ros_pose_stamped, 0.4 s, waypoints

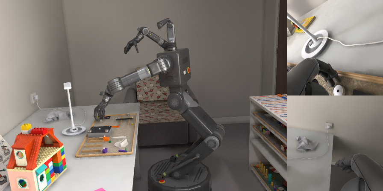R 462 -227 478, -5 41 -91, 99 12 0, 96, tips 15 -12 123, 21 106 124, 4 106 125, -13 107 122, -28 104 102. L 522 275 24, 0 0 -100, -41 -91 0, 32, tips 15 -23 124, 24 -71 126, 6 -70 125, -10 -40 66, -21 -39 59. Base. Camera -648 1992 696, 41 -88 -24, -91 -40 -7
right_pose: {position: {x: 0.4617, y: -0.2269, z: 0.4776}, orientation: {x: -0.648, y: -0.731, z: -0.140, w: 0.160}}
right_gripper: {position: 0.0960}
right_thumb: {thumb_x: 0.0149, thumb_y: -0.0120, thumb_z: 0.1231}
right_index: {index_x: 0.0211, index_y: 0.1056, index_z: 0.1242}
right_middle: {middle_x: 0.0040, middle_y: 0.1063, middle_z: 0.1253}
right_ring: {ring_x: -0.0125, ring_y: 0.1067, ring_z: 0.1216}
right_little: {little_x: -0.0281, little_y: 0.1044, little_z: 0.1022}
left_pose: {position: {x: 0.5215, y: 0.2746, z: 0.0239}, orientation: {x: 0.978, y: -0.208, z: 0.000, w: 0.002}}
left_gripper: {position: 0.0323}
left_thumb: {thumb_x: 0.0154, thumb_y: -0.0231, thumb_z: 0.1243}
left_index: {index_x: 0.0241, index_y: -0.0706, index_z: 0.1255}
left_middle: {middle_x: 0.0060, middle_y: -0.0701, middle_z: 0.1252}
left_ring: {ring_x: -0.0097, ring_y: -0.0401, ring_z: 0.0661}
left_little: {little_x: -0.0213, little_y: -0.0387, little_z: 0.0594}
base: {forward: 0.0000, left: 0.0000, turn_left: 0.000}

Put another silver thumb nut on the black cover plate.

right_pose: {position: {x: 0.4619, y: -0.2272, z: 0.4775}, orientation: {x: -0.648, y: -0.731, z: -0.140, w: 0.159}}
left_pose: {position: {x: 0.5214, y: 0.2747, z: 0.0201}, orientation: {x: 0.978, y: -0.208, z: 0.000, w: 0.002}}
left_gripper: {position: 0.0299}
left_thumb: {thumb_x: 0.0153, thumb_y: -0.0251, thumb_z: 0.1243}
left_index: {index_x: 0.0241, index_y: -0.0675, index_z: 0.1255}
left_middle: {middle_x: 0.0060, middle_y: -0.0676, middle_z: 0.1252}
left_ring: {ring_x: -0.0098, ring_y: -0.0401, ring_z: 0.0659}
left_little: {little_x: -0.0208, little_y: -0.0386, little_z: 0.0594}
